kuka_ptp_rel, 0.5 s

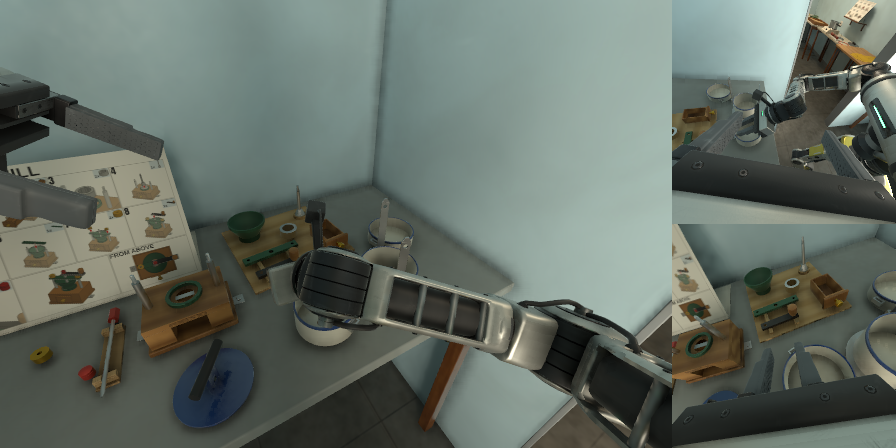R joints 55 17 -69 116 -164 87 60, 477 35 129, 74 26 -62, 33 -94 0, 30. L joints 55 41 -1 118 -64 98 -13, 346 154 374, 8 -88 -47, -100 -9 0, 110. Torso joints 389. Base. Head -4 34. Camera 128 -6 461, 83 -6 -56, -7 -100 0

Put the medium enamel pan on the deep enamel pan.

R: PTP_REL {A1 8.28, A2 -1.44, A3 -14.19, A4 -2.47, A5 1.28, A6 0.50, A7 16.25}
L: PTP_REL {A1 -0.24, A2 0.03, A3 0.11, A4 0.09, A5 -0.01, A6 -0.02, A7 -0.11}
SET_torso({t1 0.8})
